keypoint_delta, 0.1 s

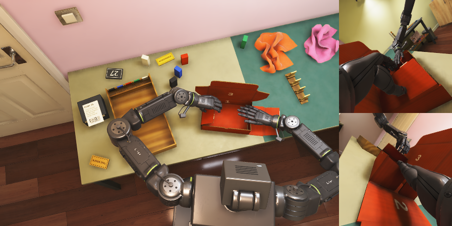R 320 1439 420, -56 82 11, -75 -56 36, 24, tips 43 89 62, 22 121 81, 3 129 86, -14 121 82, -34 103 71. L 137 1336 445, 38 93 -4, -92 38 9, 54, tips 12 -4 104, 18 -70 105, 3 -71 106, -10 -71 102, -23 -73 91. Base. Camera 1448, -4 95 31, 100 5 0

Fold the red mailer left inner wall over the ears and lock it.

R498512501505504494498501499t499498503i500500500r500500501l498495505 L455490507506498500492504501t502492501i500501500m500500500 B500500500
